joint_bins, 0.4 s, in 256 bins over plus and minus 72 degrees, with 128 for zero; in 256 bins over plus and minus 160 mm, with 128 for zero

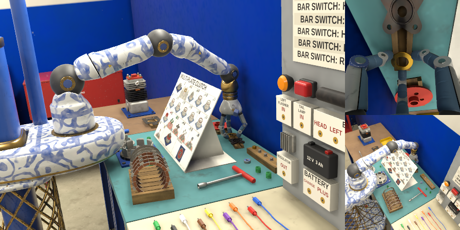R joints 0 69 12 56 -14 56 -127, 668 63 818, -1 1 -100, -76 65 1, 38, tips 0 -27 146, 23 13 146, -23 13 146. Torso joints 574. Base. Camera 62 -1321 1355, 24 93 -28, 96 -28 -9

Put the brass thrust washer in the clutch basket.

128 126 128 129 128 129 128 41 128 127 128 128 128 128 127 128 128 128 128 128 128
